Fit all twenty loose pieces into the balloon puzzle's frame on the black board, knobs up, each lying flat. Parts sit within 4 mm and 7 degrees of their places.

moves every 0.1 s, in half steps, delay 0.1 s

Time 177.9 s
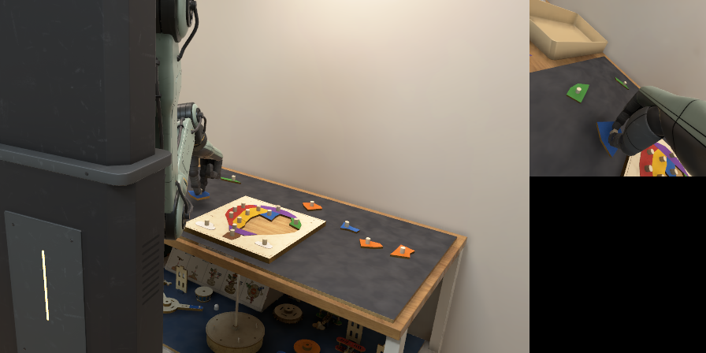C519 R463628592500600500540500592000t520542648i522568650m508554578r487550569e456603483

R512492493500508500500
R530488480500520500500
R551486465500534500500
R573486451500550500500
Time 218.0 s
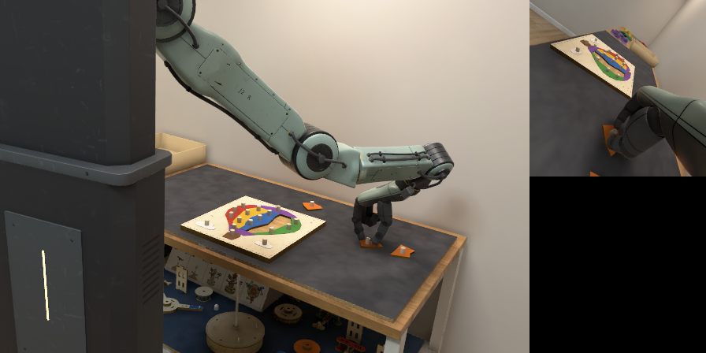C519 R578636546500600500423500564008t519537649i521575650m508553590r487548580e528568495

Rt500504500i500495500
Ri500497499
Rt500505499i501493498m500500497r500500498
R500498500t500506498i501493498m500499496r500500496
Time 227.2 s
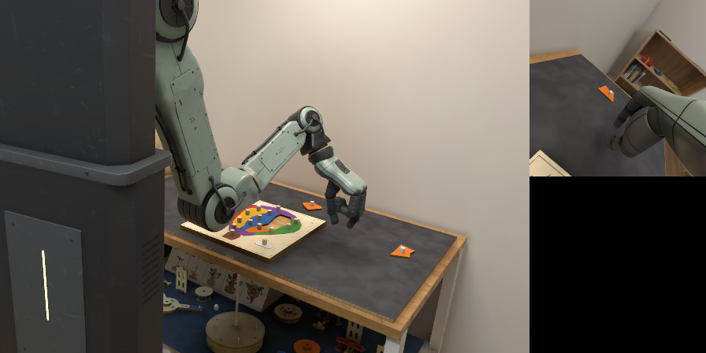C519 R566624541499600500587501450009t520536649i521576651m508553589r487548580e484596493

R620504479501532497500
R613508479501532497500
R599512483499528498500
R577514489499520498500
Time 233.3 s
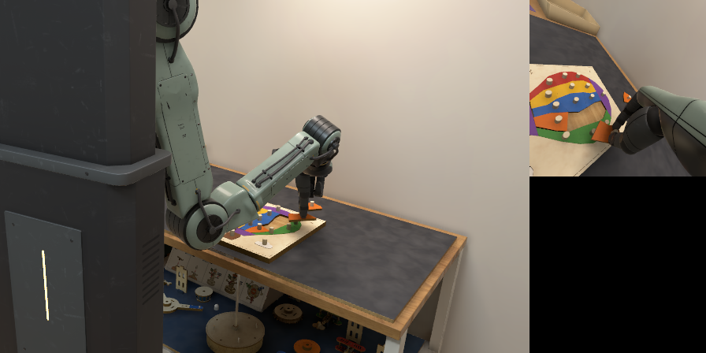C519 R532624556502600500494501600000t519542649i522569650m508554578r487550570e476602478

R444506519500438504500
R447510517499444503500
R459512513499456503500
R471512510499466503500
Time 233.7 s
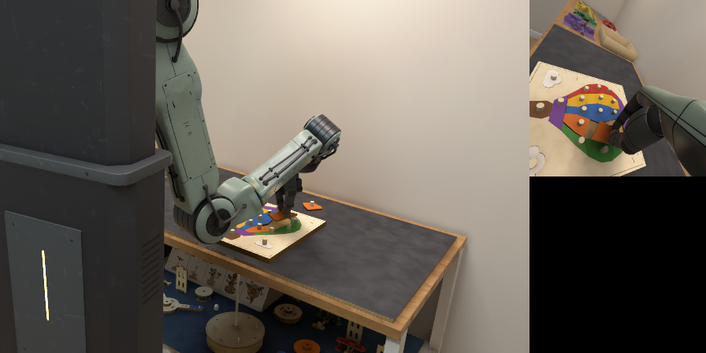C519 R521626559501600500454501589000t519542649i522569650m508554578r487550570e479600482

R485510506499480503500
R492506502
R496504500501498502500t502506498r500501499
hold
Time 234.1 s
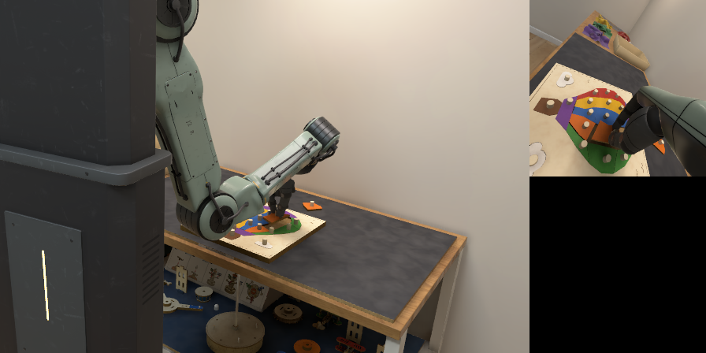C519 R518627560500600500446500584000t520542649i522569650m508554578r487551570e480600483

hold
hold
hold
R500506500507500500500
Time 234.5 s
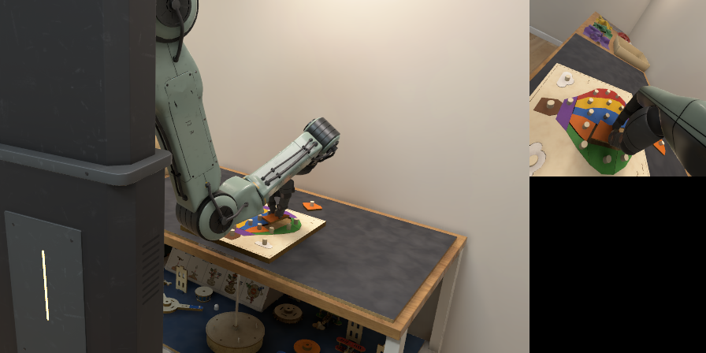C519 R518627560500600500446500584000t520543648i522569650m508554578r487551569e480600483

R500512500515500502500
R501512497517500501500
R501508495513500499500
R500508496509500499500
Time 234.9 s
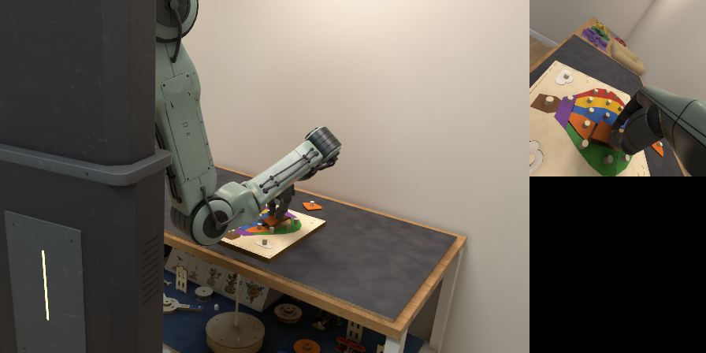C519 R518630560499599511445490583000t520543648i522569650m508554578r487551569e477601479

R499508498
R498508492
R500504488497500499500
R501506495490500499500
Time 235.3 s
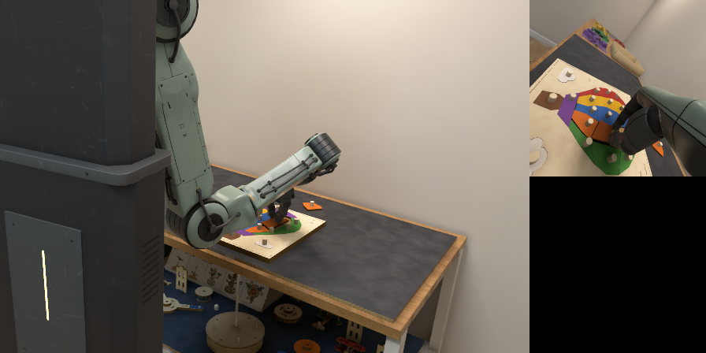C519 R518631559499599512445489583000t520543648i522569650m508554578r487551569e475602478

R500510504482500501500
R500510507480500502500
R500508504485500502500
R500508504491500501500
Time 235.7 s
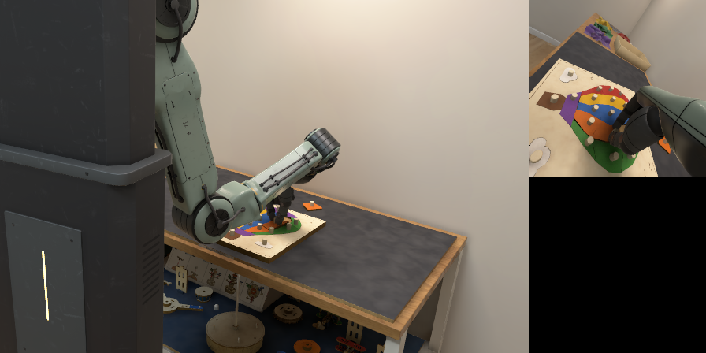C519 R518632559499600500445499584000t520543648i522570650m508554578r487551569e479600482

R500508504
hold
hold
hold
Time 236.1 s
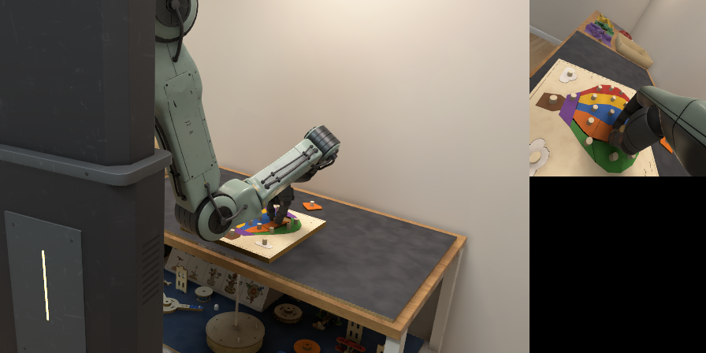C519 R518633560499600498445501584000t521543648i522570650m508554578r487551569e479600483

Rt500504499
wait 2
R500500500
R500492500
R501490502
R500490500
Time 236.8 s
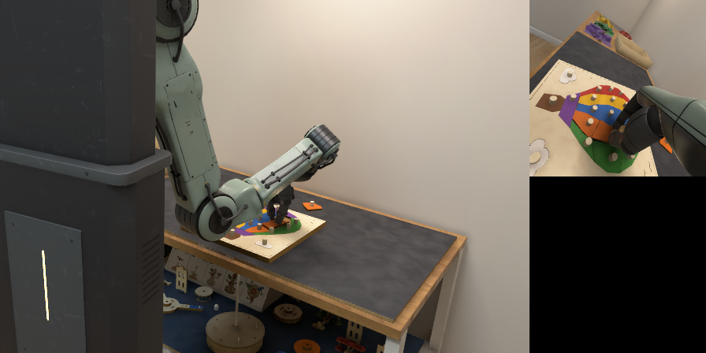C519 R518631560499600498446501584000t520543648i522569650m508554578r487551569e479600483

hold
hold
hold
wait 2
R501498502511496498500
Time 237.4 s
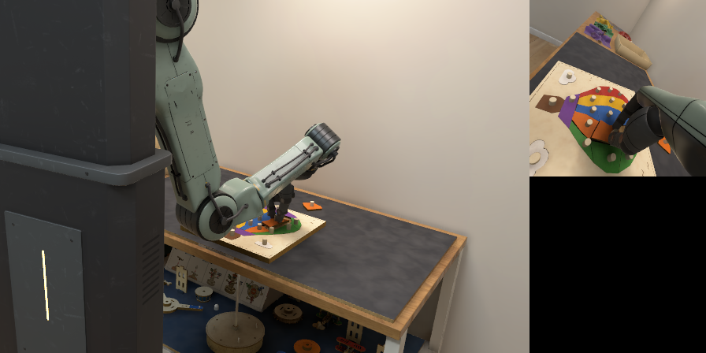C519 R518631560499600498445500584000t520543648i522569650m508554578r487551569e479600483

R501496502522490498500
R501496497522492498500
R500498496515498498500
R500504496509500499500
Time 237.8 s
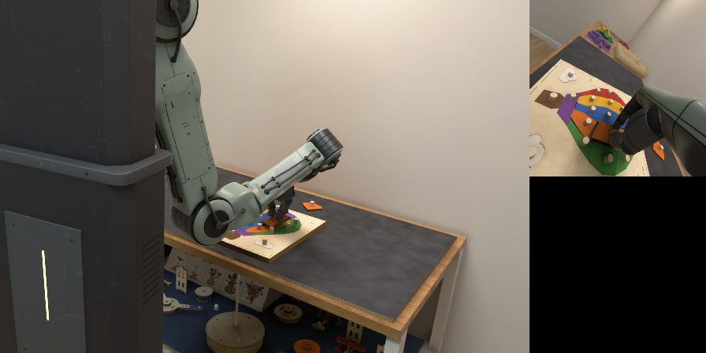C519 R518630560500599513442489580000t520543648i522569650m508554578r487551569e477601479

R501508497
R499506494
R498504489497500499500
R499506494491500501500
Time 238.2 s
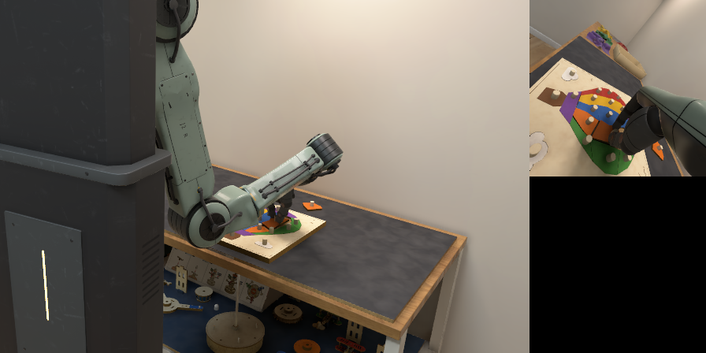C519 R518631559500599514441489580000t520543648i522569650m508554578r487551569e476602478

R499510503482500501500
R500510507480500502500
R502508508484500500500
R501508506
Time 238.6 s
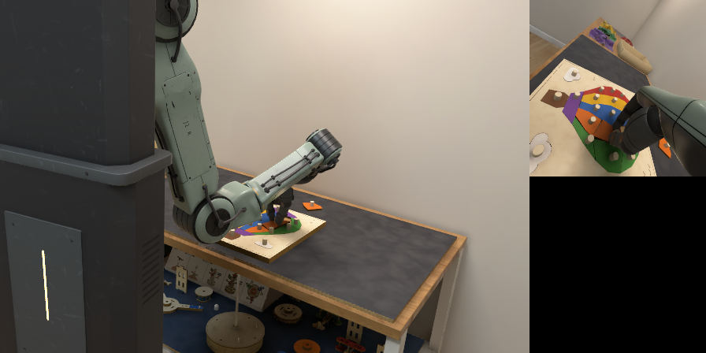C519 R518632559499600501441499581000t520544648i522569650m508554578r487551569e479600482

R501508506t499504499
hold
hold
hold
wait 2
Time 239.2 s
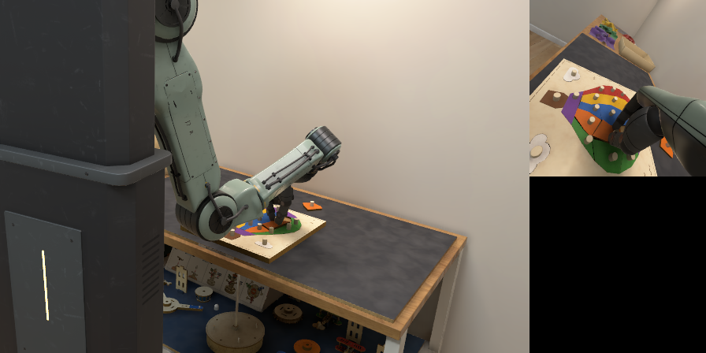C519 R518632559499600500441500581000t521543648i522568650m508554578r487551569e480600483

R501500502500500500500
hold
R501502502
hold
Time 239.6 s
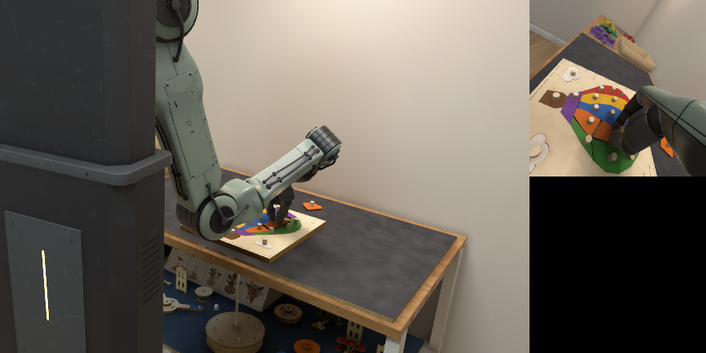C519 R518633560499600500441500581000t519546647i522565649m508554578r487551569e480600483

hold
hold
hold
hold
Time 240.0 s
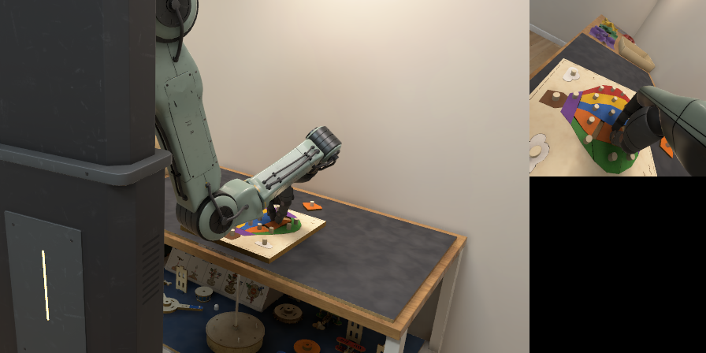C519 R518633560499600500441500581000t519547647i523564648m508554578r487551569e480600483

Rt501500500i500501500m500500501r500499502
Rt500495501i499506501m500499506r500498505
Rt500491501i498510501m500499505r500499506
Rt499491501i498510501m499499509r500499507
Rt500494501i499506501r500499506
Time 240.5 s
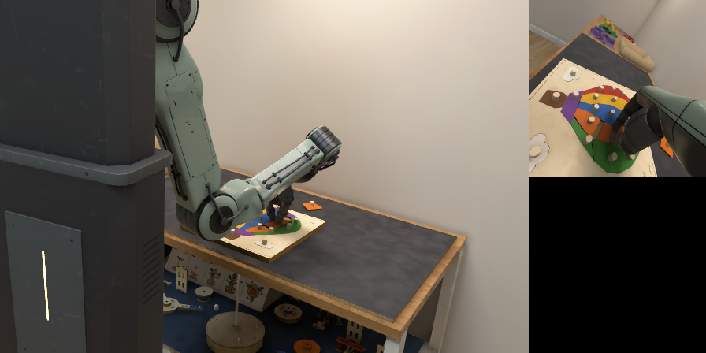C519 R518633560499600500441500581002t519541648i521571649m508553583r487550574e480600483

Rm500500505r500499505
R500496500
R500492500m500500501
R501480502
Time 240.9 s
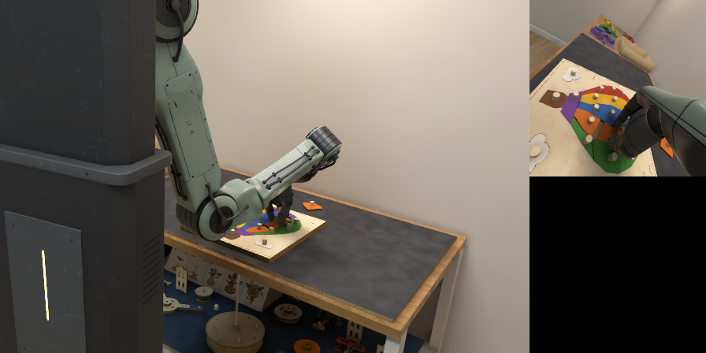C519 R518632560499600500441500581008t519537649i521576650m508552589r487549580e480600483

R504468502
R515464510
R530466519
R531476521500498500500
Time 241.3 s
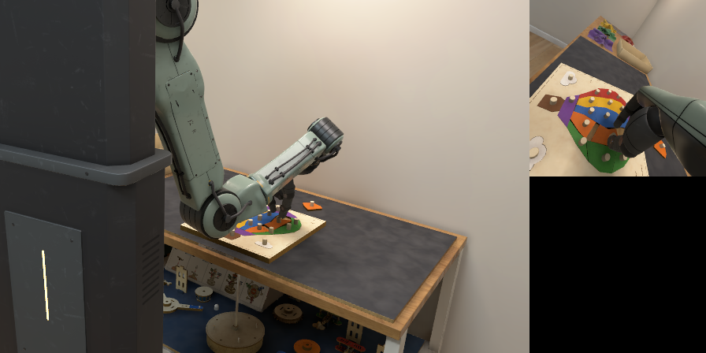C519 R521625561499600500441500581008t519537649i521575650m508552589r487549580e484598487

R521488515
R509496507
hold
hold
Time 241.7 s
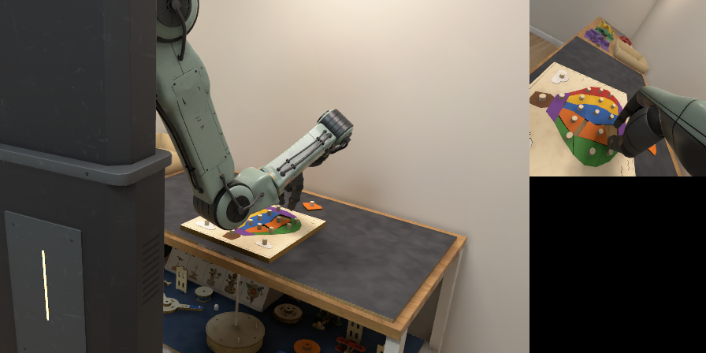C519 R525623564499600500441500580008t519537649i521575650m508552589r487549580e487596489

hold
hold
R490504494499502498500
R480508491
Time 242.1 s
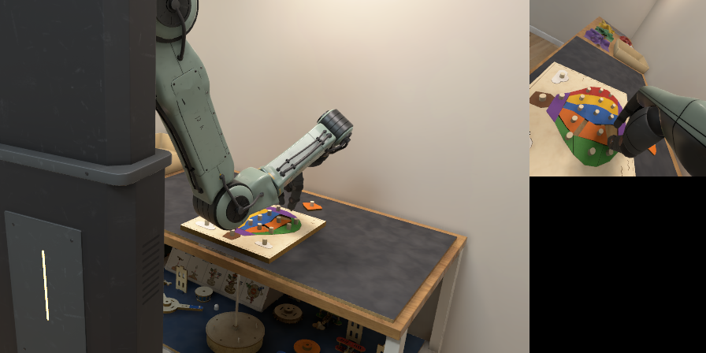C519 R524623564500600500441500581008t519537649i521575650m508552589r487549580e486597489

R478510490502502499500
R483508494
R491506496
hold
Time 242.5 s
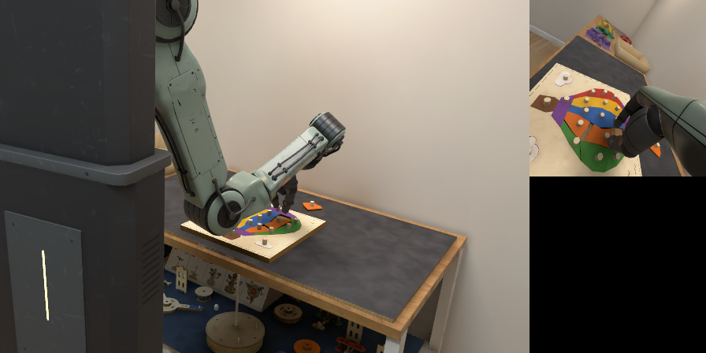C519 R520625562500600501442500581008t519537649i521575650m508552589r487549580e483599486

hold
hold
hold
R499510498502500496500
R496520498505500492500
